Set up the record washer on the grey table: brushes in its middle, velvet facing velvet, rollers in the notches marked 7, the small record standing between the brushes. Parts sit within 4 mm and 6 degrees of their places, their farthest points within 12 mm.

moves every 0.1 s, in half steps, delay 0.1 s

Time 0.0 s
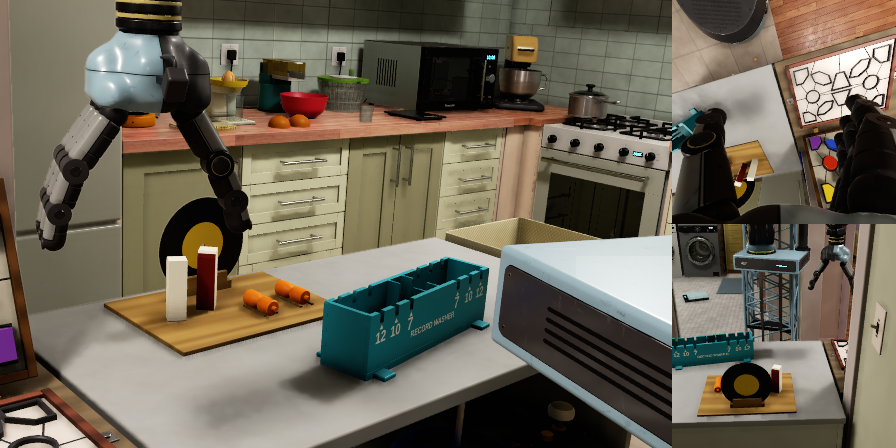C514 R458552446501600499408500460152t500408676i530590678m500590678r470590678e547408441

hold
Ri500503499r500503499
Ri500513494r500513494
Ri500520490r500520490
Ri500528482r500528482
Ri500522485r500522485
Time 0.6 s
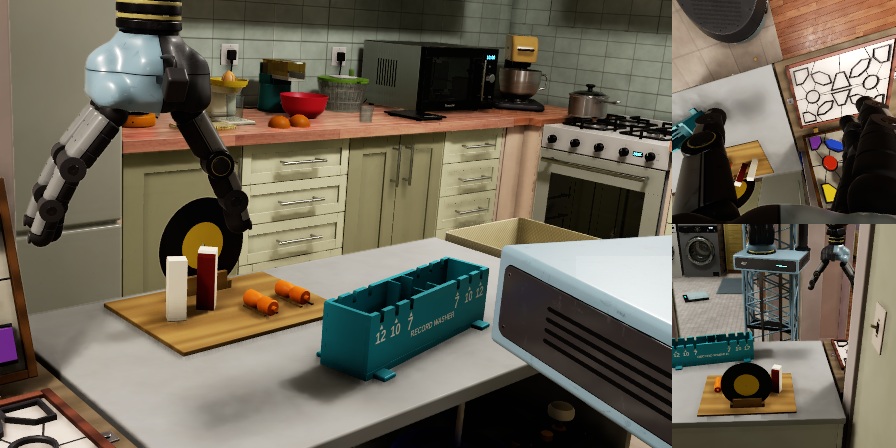C514 R458552446501600499408500460152t500408676i530605672m500590678r470605672e547408441

Ri500515489r500515489
Ri500508494r500508494
hold
hold
R501502508t500504500m500497500
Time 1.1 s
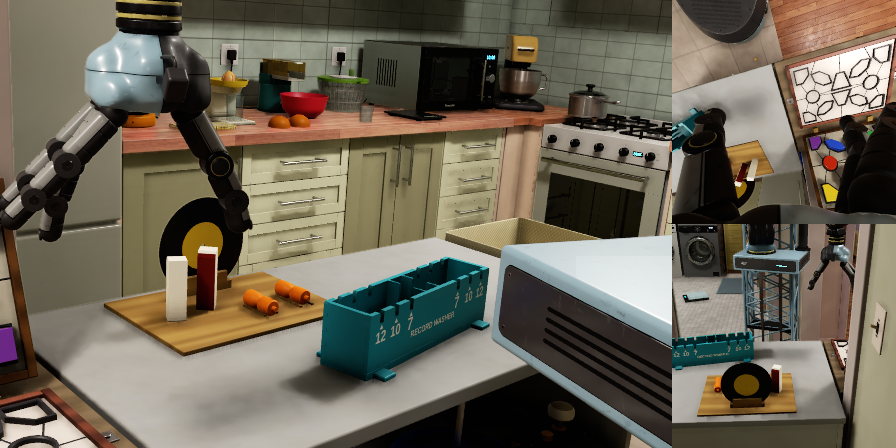C514 R458552446501600499408500460152t500407676i530624657m500590678r470624657e547408441

R498506520t500507500m500493500
R494512546t500510500m500490500
R492518573499502501500t500511500m500489500
R490524593t500510499m500490499
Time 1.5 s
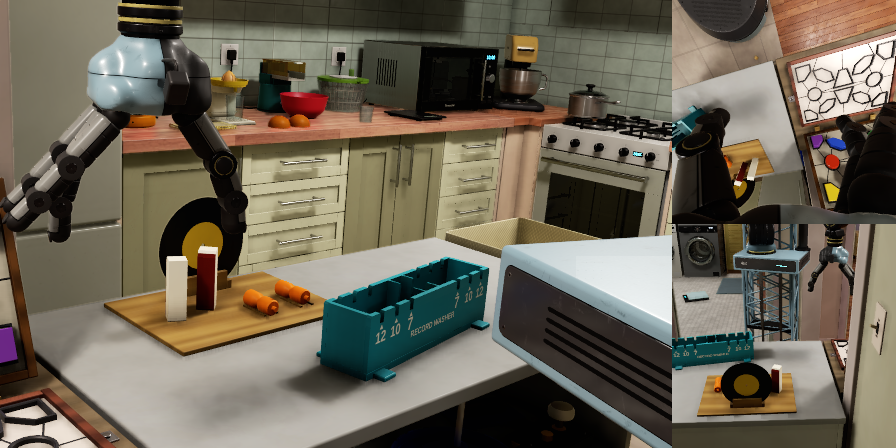C514 R457553450501600500408500460146t500414676i530623658m500583679r470623658e546410443

R491528604500502503500t500508499m500490499
R488528607t500506499m500490499
R488528610501504501500t500506500m500489500
R488530610500504503500t500507500m500489500
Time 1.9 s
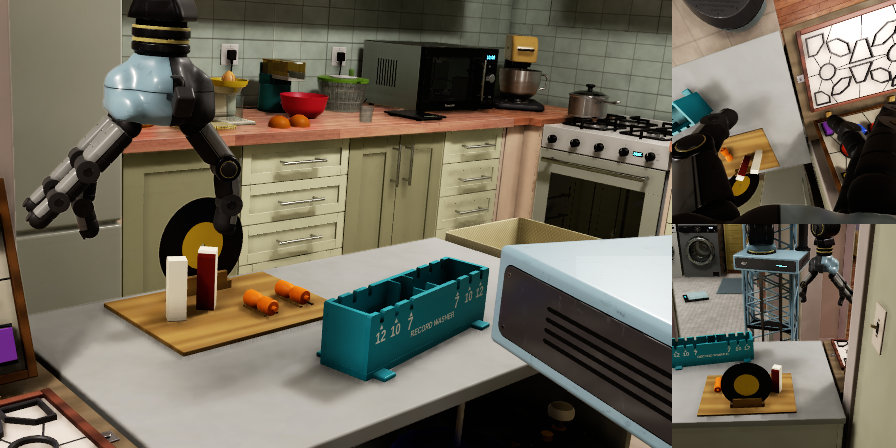C514 R455559472499600499408499461122t500425676i530623658m500570678r470623658e544416455

R488530610t500508500m500488500
R491528610500502503500t500508500m500488500
R490528608501504501500t500509500m500488500
R487530609501504501500t500509500m500488500
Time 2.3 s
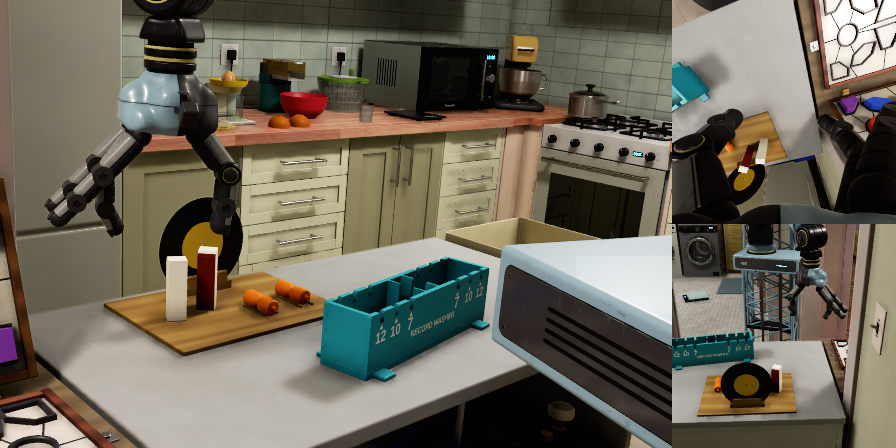C514 R452565495498600498407498463101t500432676i530623658m500556678r470623658e541426467

R485530607500502503500t500509500m500488500
R490530608502502504500t500509500m500488500
R490528608502504504500t500509500m500488500
R490528608t500509500m500495500
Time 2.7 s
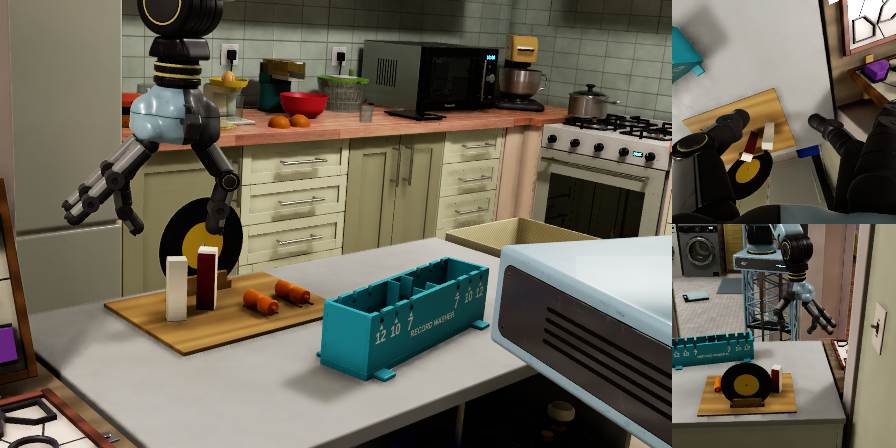C514 R449572519497600498406497465078t500441676i530623658m500542678r470623658e539438479

R488532607t500510500m500495500
R489536597501502501500t500511500m500497500
R491538583502504504500t500512500
R492534557t500512500
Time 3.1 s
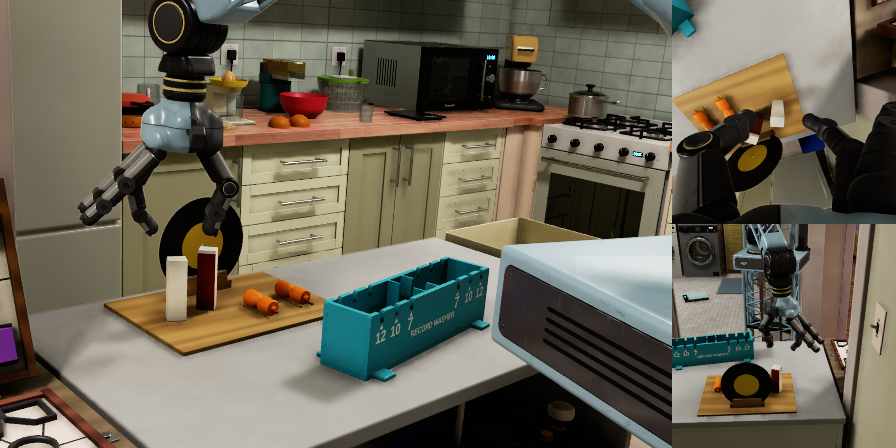C514 R447579541496600498406496467060t500452676i530623658m500535678r470623658e536453490

R496526529t500502499i500501499m500495499r500501499
R498514509t500509498i500498501m500484496r500498501
R500506500t500502500i500501498m500500501r500501498
Rt500503500m500500501
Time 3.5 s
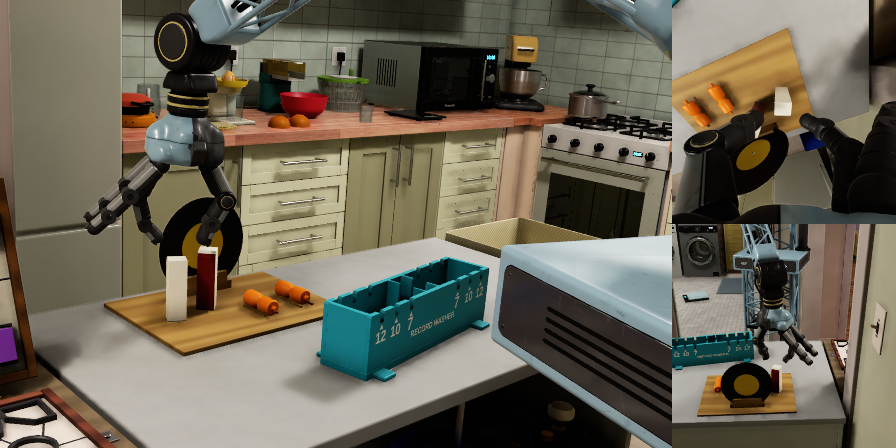C514 R446584550495600498405494468046t500460675i530622659m500529677r470622659e535461494

R500502500t500501501i500505496m500509502r500505496
hold
hold
Ri500504496r500504496
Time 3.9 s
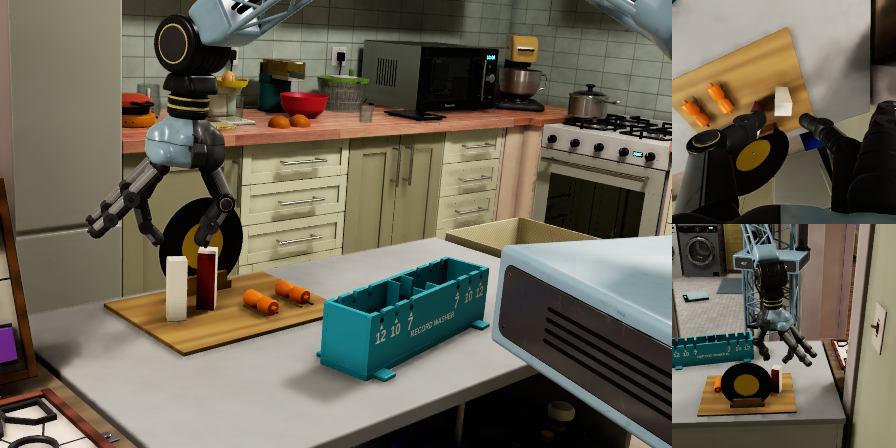C514 R446585550495600498405494468045t500463676i530621660m500532678r470621660e535461494

hold
Ri500502498r500502498
R500504500t500501500m500499500
R500510500t500505499i500502498m500493499r500502498
R500520500t500502500i500503497m500499500r500503497
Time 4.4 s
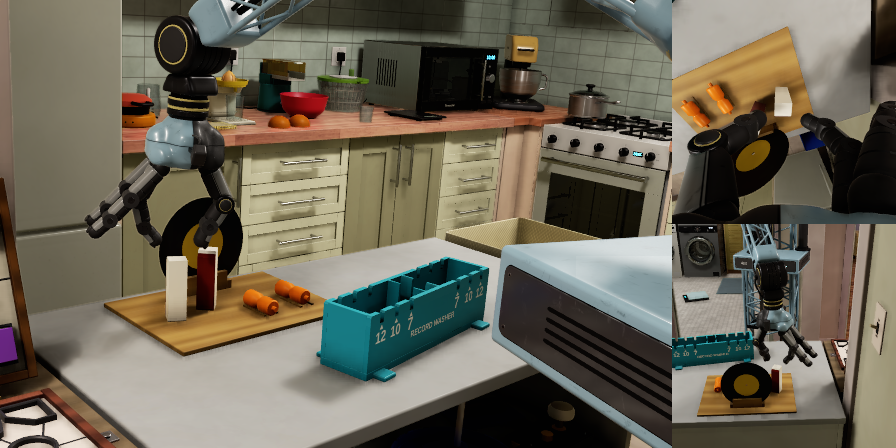C514 R446586550495600498405494468046t500464676i530621660m500533678r470621660e535461494

R500530500499500499500t500504499m500496499
R500530500t500501500i500505496m500501500r500505496
R500524500t500500501i500504496r500504496
R501514499t500503501m500498501
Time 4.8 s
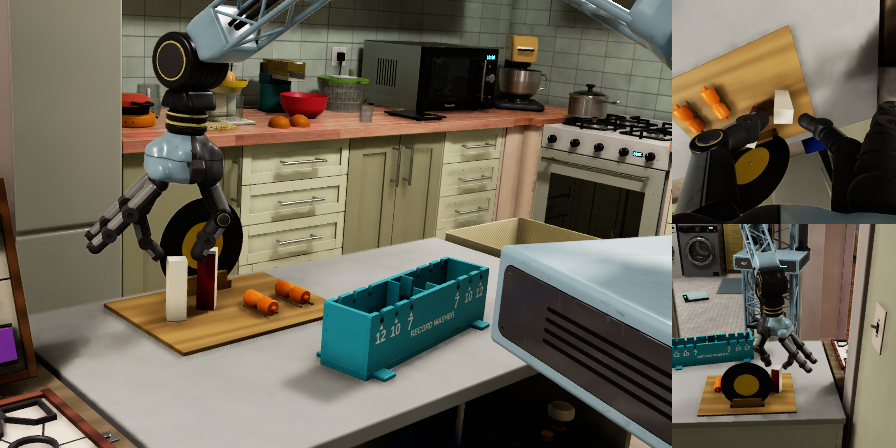C514 R446591550495600498405495468039t500467675i530622659m500530677r470622659e534465495

R501508499t500504500m500497501
Rt500506500m500496501
Rt500506500m500495500
R501500501t500505500m500494500
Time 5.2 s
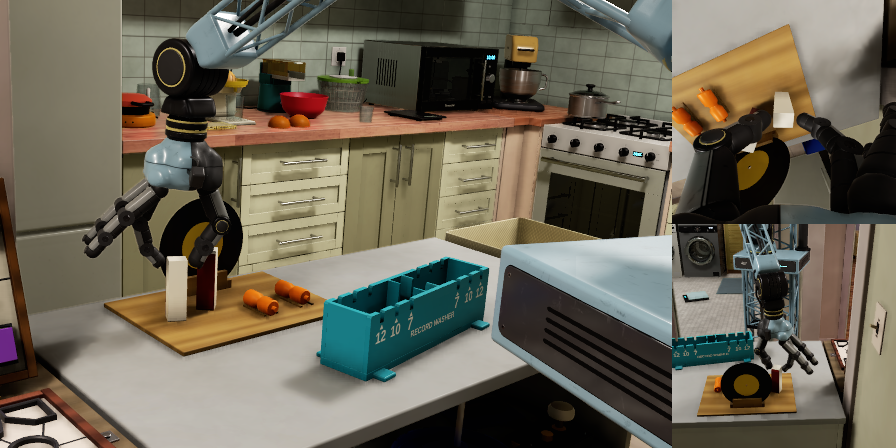C514 R446593549495600498405495468033t500471676i530624657m500527678r470624657e533466495

Rt500505500m500494500
Rt500506500m500495500
Rt500501499m500498499
Rt500509497i500496504m500485495r500496504
Rt500516493i500493506m500474488r500493506
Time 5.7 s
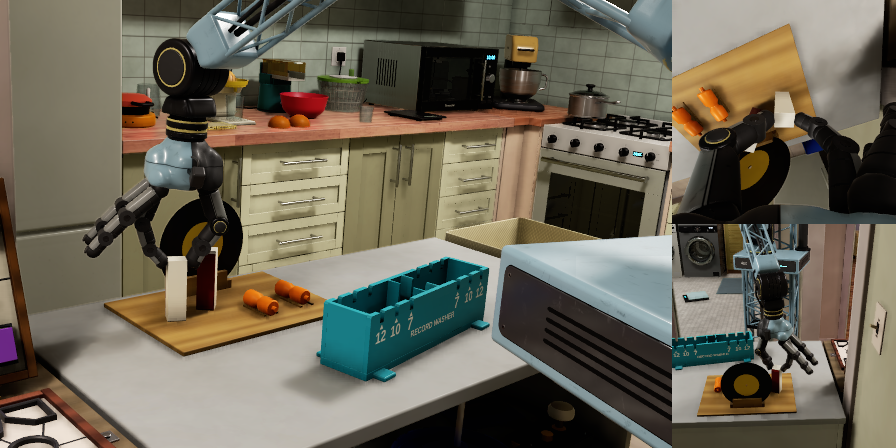C514 R446593549495600498405495468025t500475676i530624657m500524679r470624657e533466495

Rt500521491i500493506m500468485r500493506
R500490500i500492506r500492506
R500478500t500521492i500492506m500469486r500492506
R517462499500496500500i500492506r500492506
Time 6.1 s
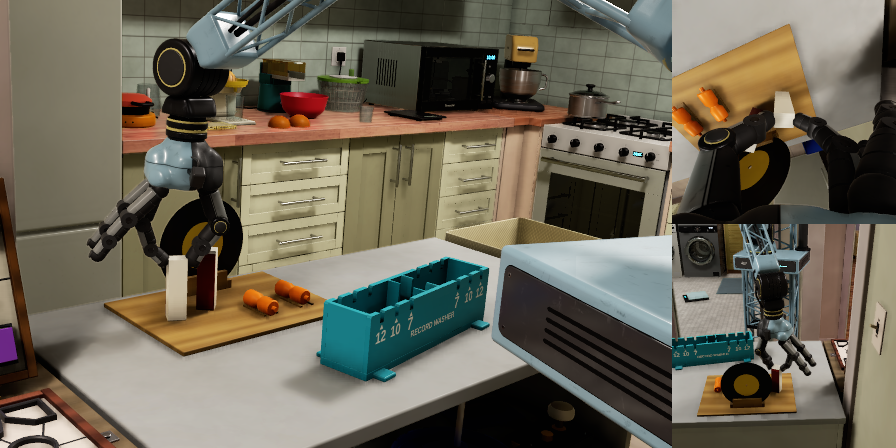C514 R446593550495600498405495468022t500476675i530617663m500521678r470617663e533466495

R541454496500492500500i500492505r500492505
R571450496500488500500i500492505r500492505
R592456493500486500500t500520492i500492505r500492505
R604462493500484500500i500492505r500492505
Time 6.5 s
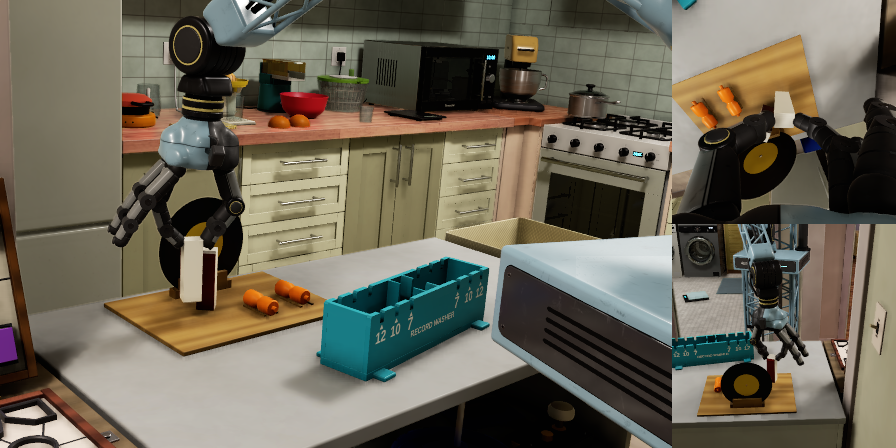C514 R454584549495600498407495463022t500477675i530607670m500521678r470607670e541456494

R609466495500482500500i500492504r500492504e585438500
R609468495499482499500e586444499
R610468493499482499500
R610468493499482499500i500496501r500496501
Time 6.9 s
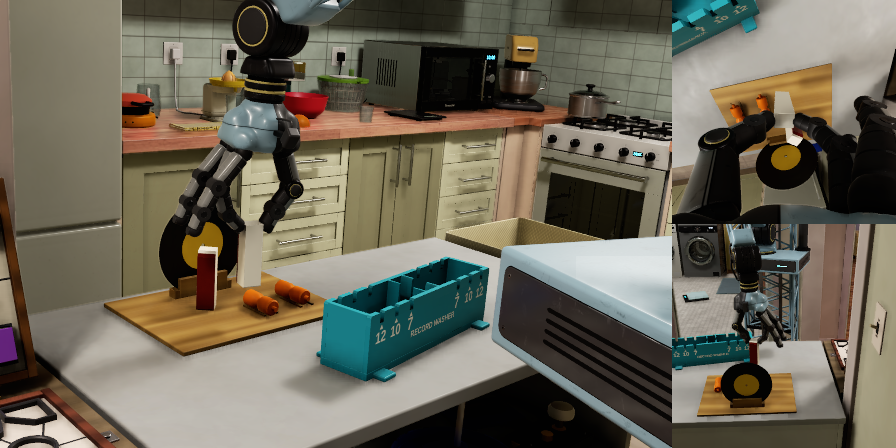C514 R477576548495600498413495451022t500477675i530598675m500521678r470598675e558441494

R610468493499482499500
R609468495499480499500
R609468495499480499500
R610470493499482499500
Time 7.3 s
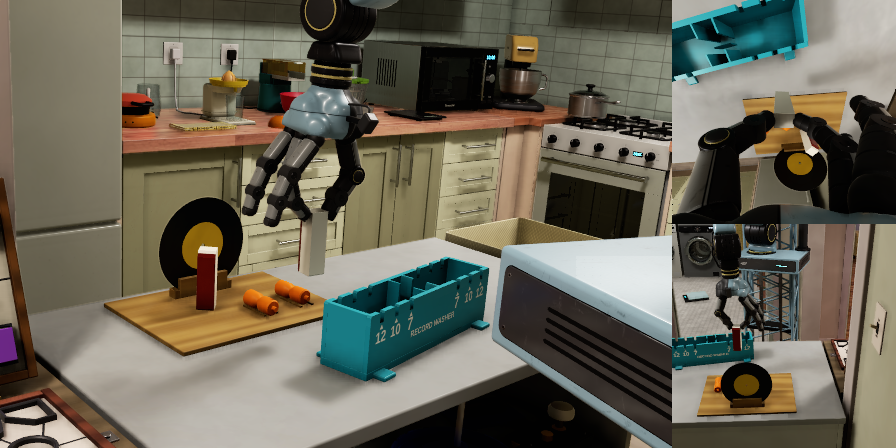C514 R500569546495600498421495439022t500477675i530594676m500521678r470594676e576430490

R609470492499482499500
R607474493499482499500
R607480493499482499500
R595498496499484499500
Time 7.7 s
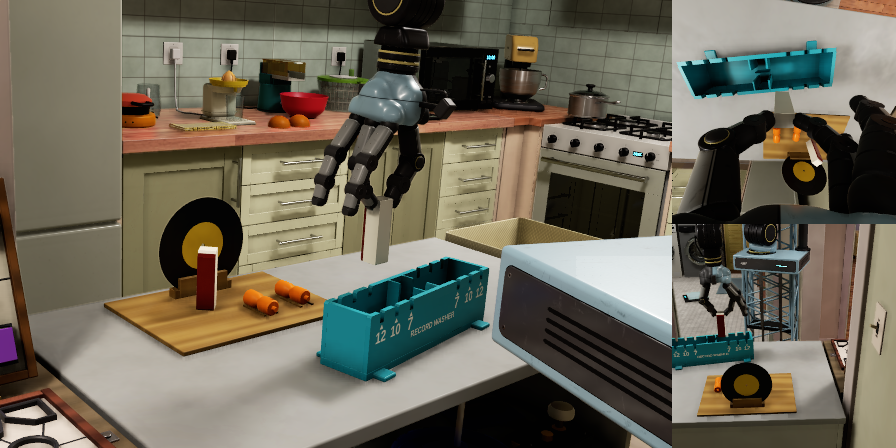C514 R523563544496600497430495429022t500477675i530594676m500521678r470594676e592421484

R569518497499486499500
R538528499499490499500
R517526499
R506518500500498500500
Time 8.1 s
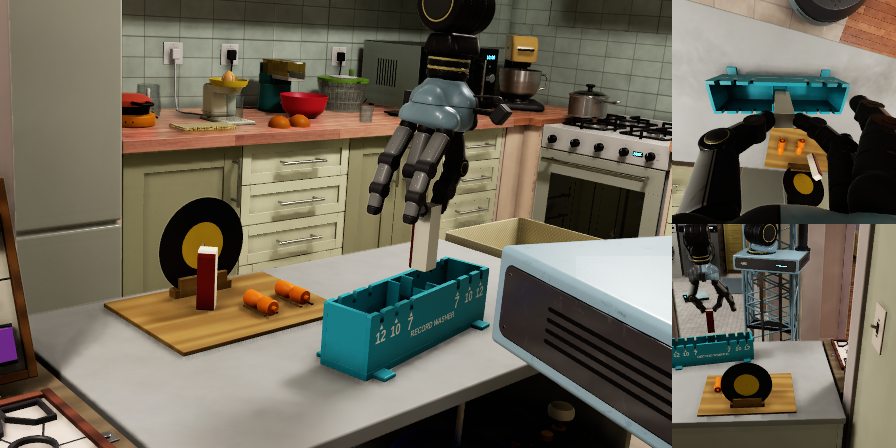C514 R539565544496600496438494422022t500477675i530594676m500521678r470594676e602420483

hold
R500504500
hold
hold
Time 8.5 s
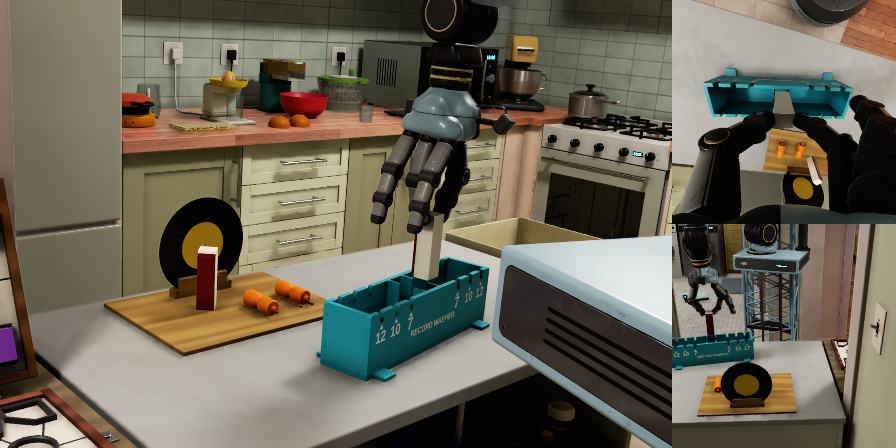C514 R540568544496600496439494421022t500477675i530594676m500521678r470594676e602421484

R500500500
R499510501
R497520503501502501500
R497528503
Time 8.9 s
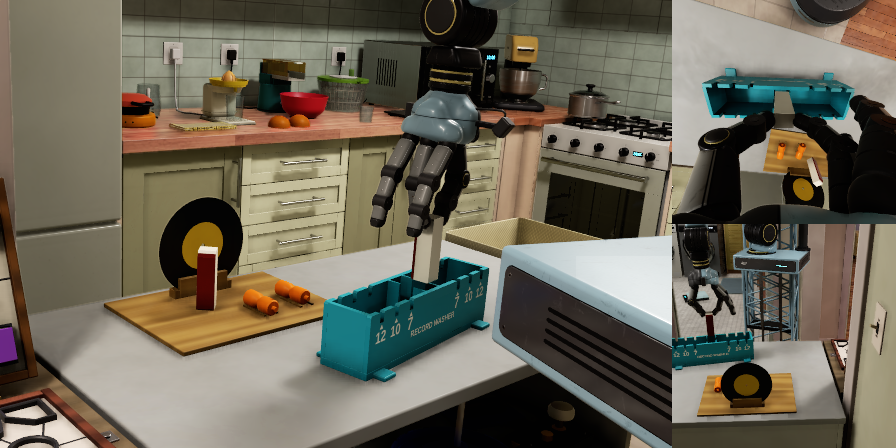C514 R539570544496600496438494421022t500477675i530594676m500521678r470594676e601422484

R499532499
R500546497
R501558499
R503566500
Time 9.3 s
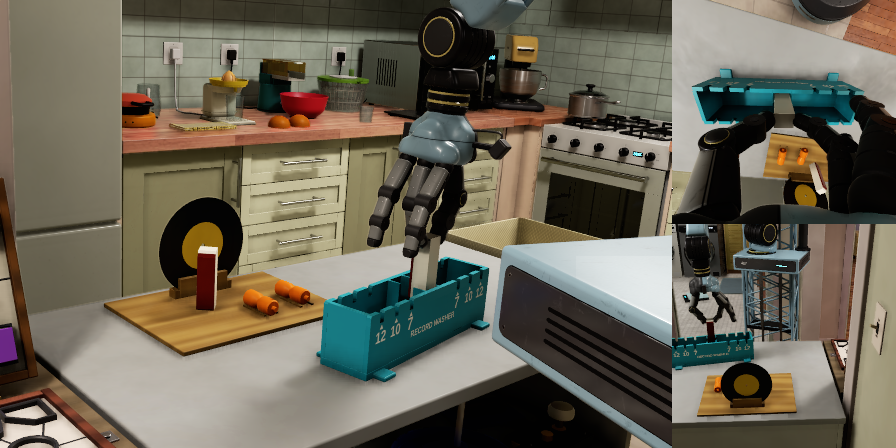C514 R539578544496600497438495422022t500477675i530594676m500521678r470594676e600425488

R501566499
R501552499
R500538500
R500526500
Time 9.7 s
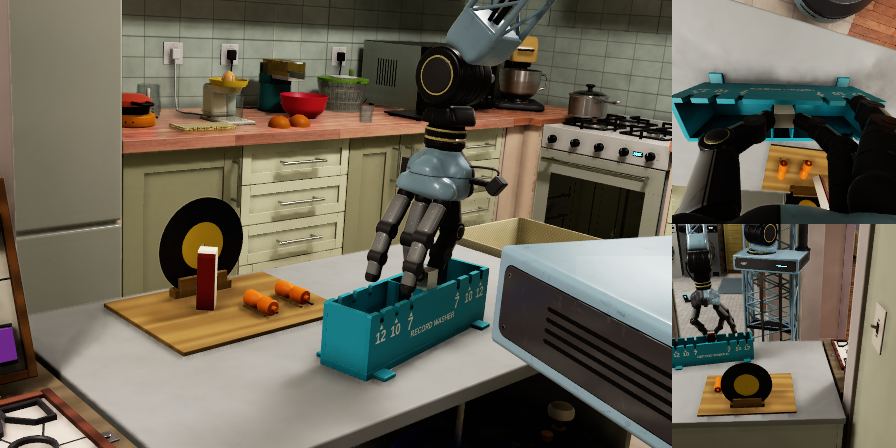C514 R539590544496600496438494422022t500477675i530594676m500521678r470594676e597432494

R500520500
R500512500
hold
R500512500
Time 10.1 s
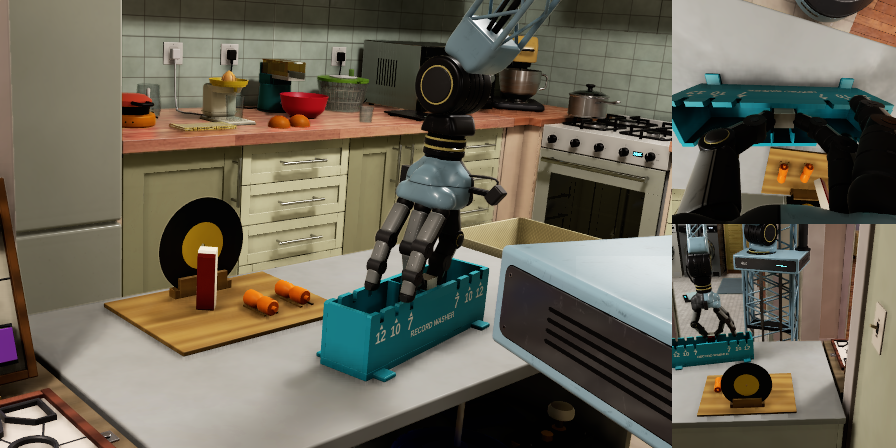C514 R539592544495600497438495422021t500477675i530594676m500522677r470594676e596433496

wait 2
R500508500t500510497m500483495
R499504499t500499500m500499500
R499502499m500501500
hold
Rt500500499
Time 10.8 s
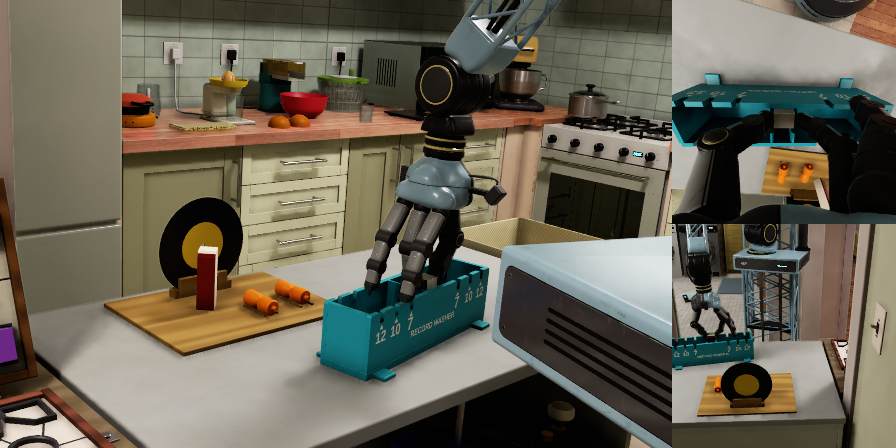C514 R539593544495600497438495422025t500475675i530594676m500523678r470594676e596433496

R500498500t500499500i500502499m500501500r500502499
R500488500t500495500i500504498m500505500r500504498
R500476500t500497500i500511495m500503500r500511495
R494456500500506500500t500494500i500516492m500505500r500516492
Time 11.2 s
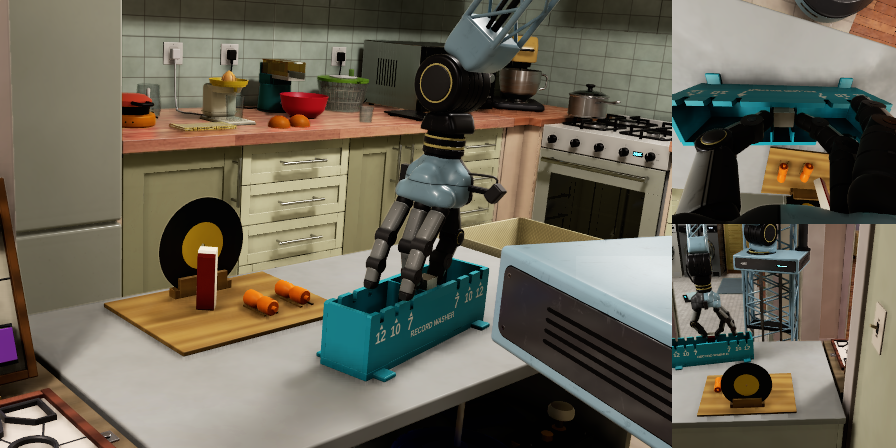C514 R539591544496600497438495422030t500472675i530596675m500526678r470596675e597433496

R483444504501512501500t500493500i500519489m500507500r500519489
R455446508501518501500i500517488r500517488
R427458516503524503500i500513490r500513490
R408478523503528503500i500509493r500509493
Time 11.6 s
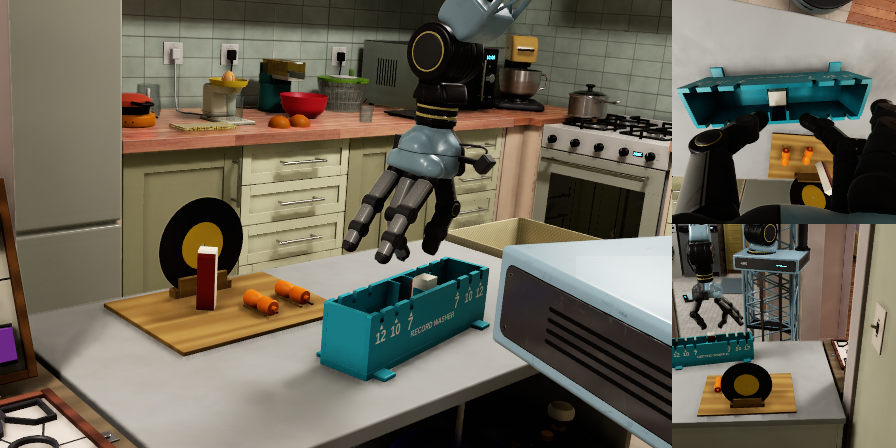C514 R533580545494600498430495429043t500466675i530617663m500533678r470617663e595428491

R402492523503530503500
R398498522503530503500i500503498r500503498
R398500522504530504500
R398502522504530504500
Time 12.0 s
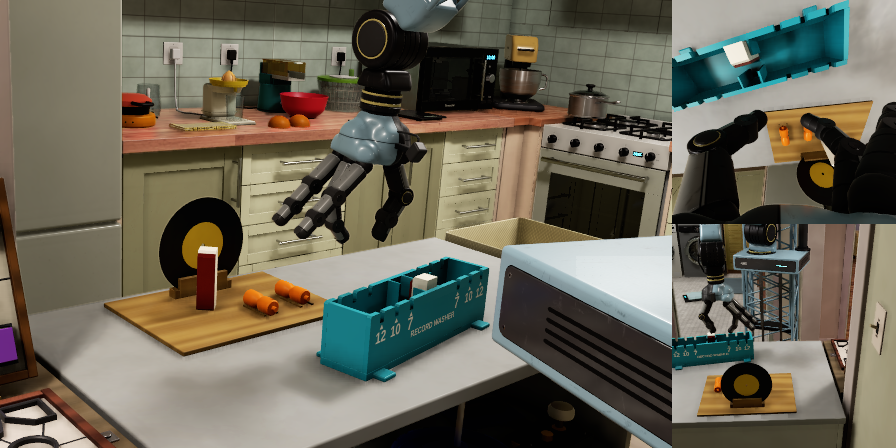C514 R512578550493600502416495446045t500465675i530625657m500534678r470625657e582430491

R399502523506530502500
R397504523506528502500
R397502523506528502500i500501499
R399502523506528502500
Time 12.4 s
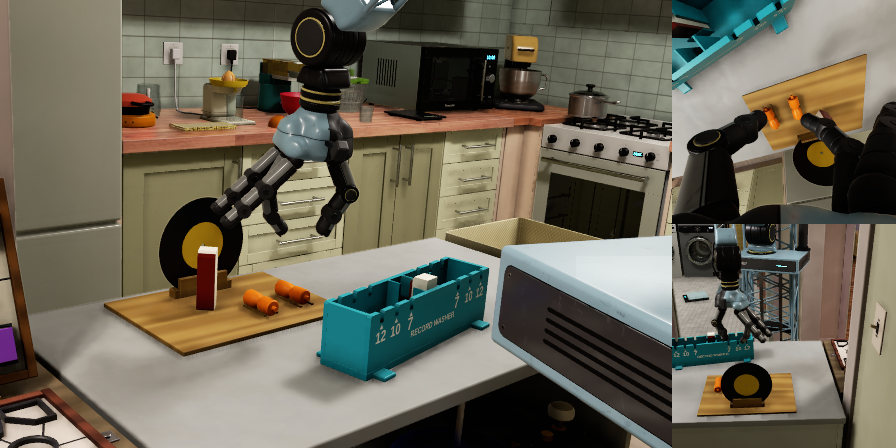C514 R490579555492600506406495466045t500465675i530624658m500534678r470624658e565436492

R398502522506528502500
R398506522504528501500i500502498
R401510522504526501500
R416516519504522501500
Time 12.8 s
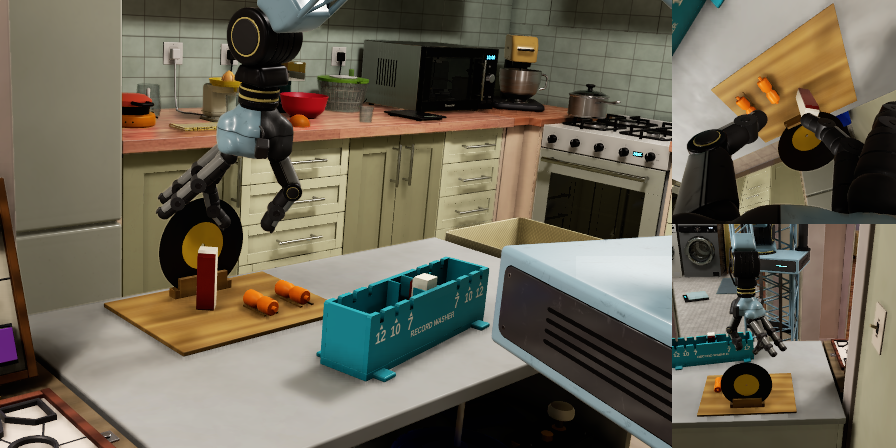C514 R468580560494599510401495487045t500465675i530623658m500534678r470624658e547445491

R437518514504518501500
R465518509504512501500
R485516505504506501500
R496510502
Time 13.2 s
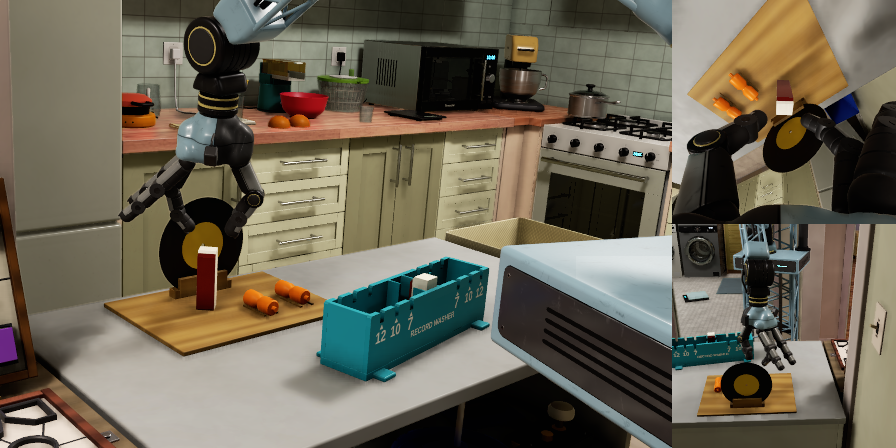C514 R456584563495599513400495498045t500465675i530623659m500534678r470624658e535454490

hold
R500502500
hold
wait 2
R500506500t500502500i500502498m500497500
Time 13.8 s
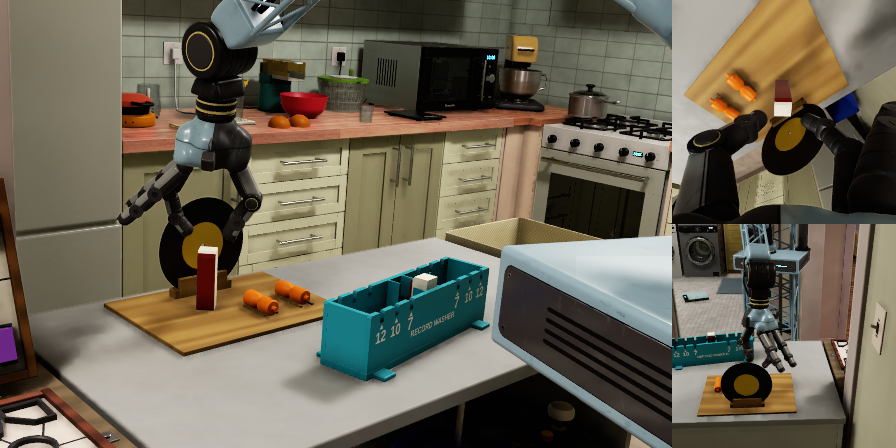C514 R455585563495599514400495499045t500465675i530623659m500534678r470624658e534455490

R500514500t500503500i500501499m500494499r500500499
R500526500499502501500t500500501i500502498m500499500r500501499
R501532501t500501500i500502498m500497499
R503528500i500504497m500501501
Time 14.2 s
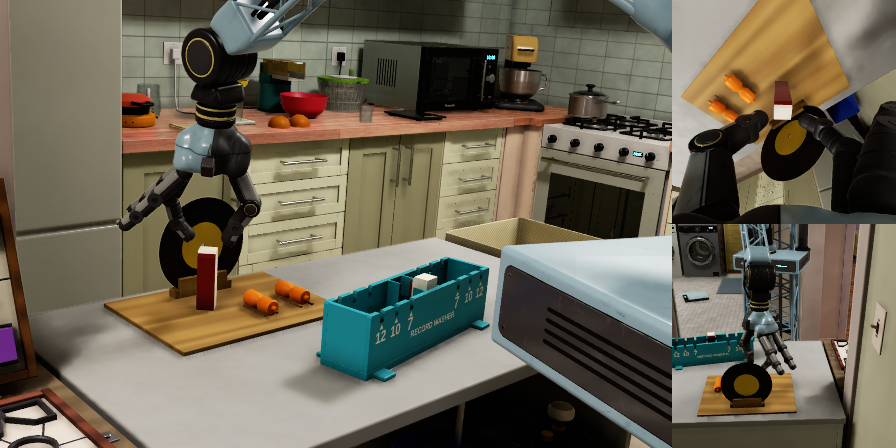C514 R455588563494599514400494499040t500466675i530622659m500530677r470621660e534457490

R501520499t500501500i500503497m500499500
R499512499t500504501m500496501
R500508500t500504500i500501499
Rt500505500m500495500
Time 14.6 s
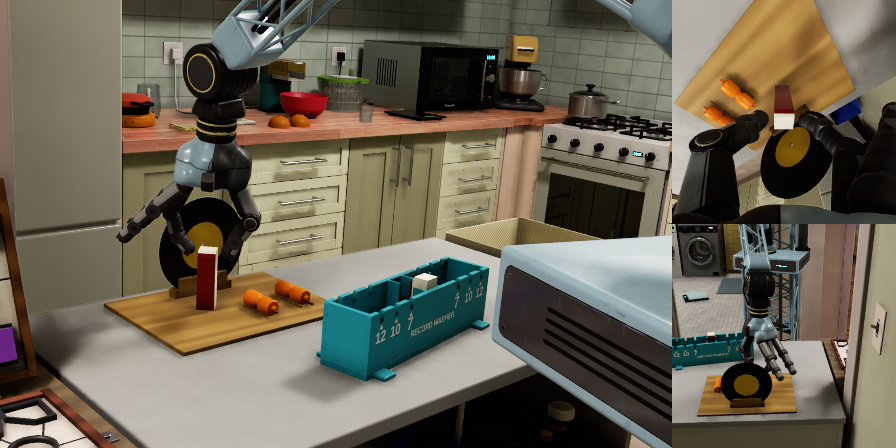C514 R455593563494599514400494499039t500467676i530624657m500529678r470623659e533459491

Rt500505500m500495500
Rt500505500m500495500
Rt500505500m500495500
Rt500505500m500495500
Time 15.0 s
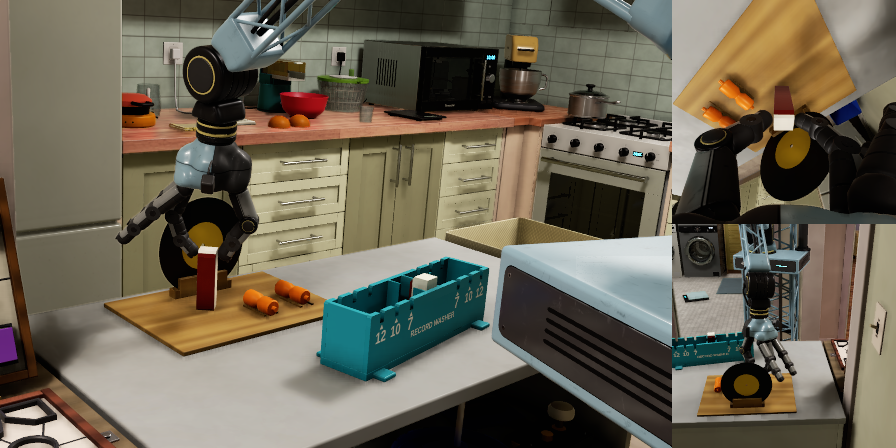C514 R455593563494599514400494499028t500472676i530625657m500524678r470623659e533460491

Rt500503499i500499501m500494498
Rt500510496i500494505m500482493r500499501
Rt500518493i500493506m500471487r500495504
R500498500t500520492i500493506m500469486r500492507
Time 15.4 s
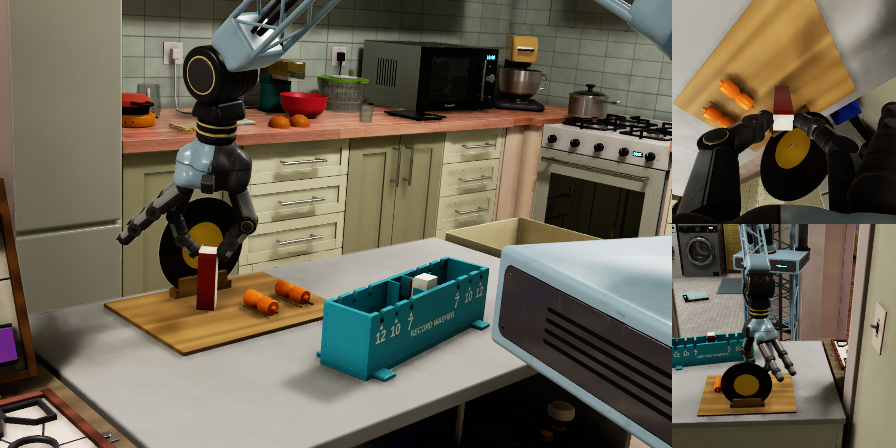C514 R455593563494599514400494499023t500475676i530622659m500521678r470622660e533460491

R500486500t500521492i500492506m500469486r500491507
R503470500500498500500i500492506r500492506
R508446499500492500500i500492506r500492506
R518428497499484499500i500492505r500493504
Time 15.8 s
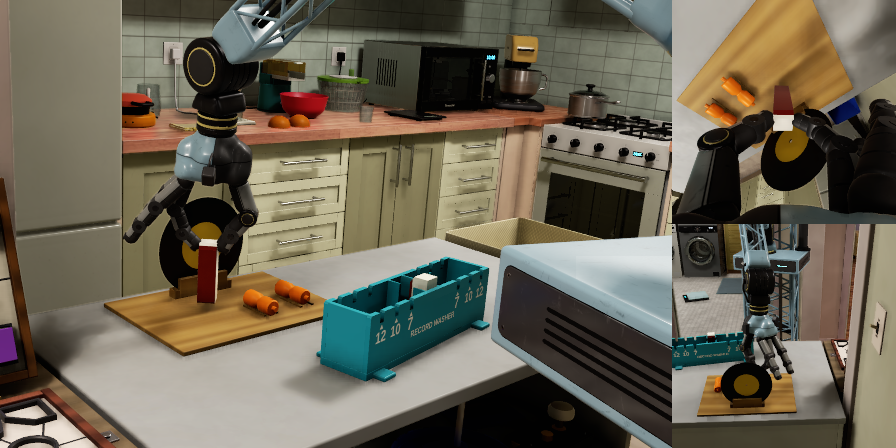C514 R456589563494599514400494498022t500475675i530613666m500520678r470612667e534458491

R541418493499474499500i500492505
R567424487500468500500i500493504r500498501
R588440485500466500500i500493504r500495503
R601458482500466500500i500494503r500493504e596436500
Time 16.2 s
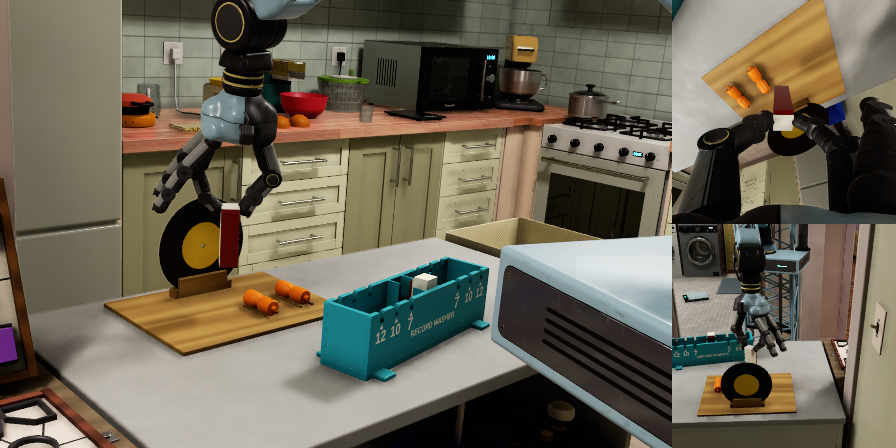C514 R466573561491599513403494478022t500475675i530604672m500520678r470606671e545445489

R607474482499466499500i500495503r500495503
R612480482499466499500
R612480479499468499500i500496501r500498501
R612482479499468499500i500499500
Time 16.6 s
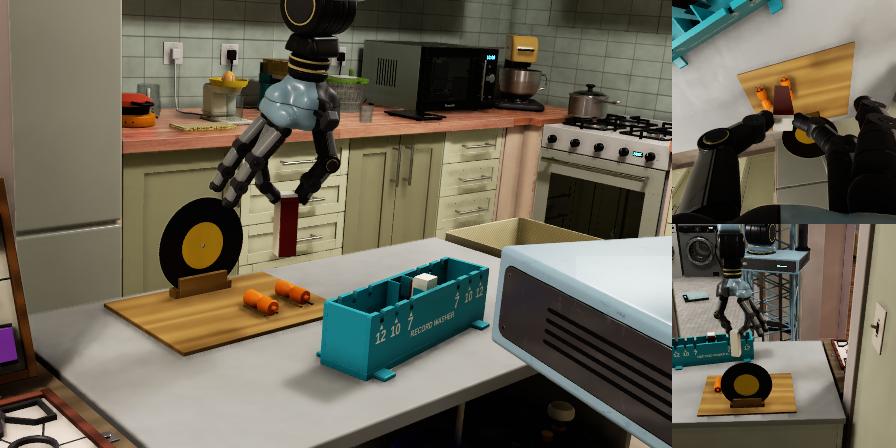C514 R489567557489599511411495454022t500475675i530599675m500520678r470601674e565432488

R611482480499468499500i500499500
R612484482499470499500i500498501
R612484482499470499500
R609488482499470499500
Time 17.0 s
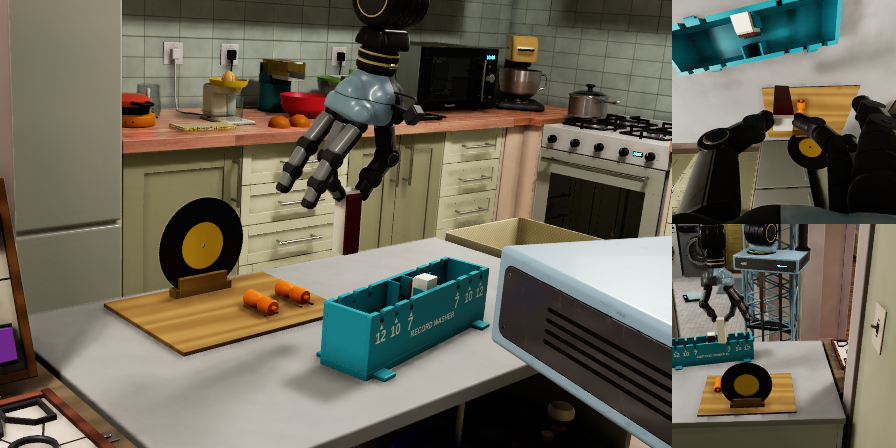C514 R512563553487599508424495435022t500475675i530596676m500520678r470599675e585423485

R595496483499474499500
R576506487497480500500
R545512492497486500500
R521514497499492499500
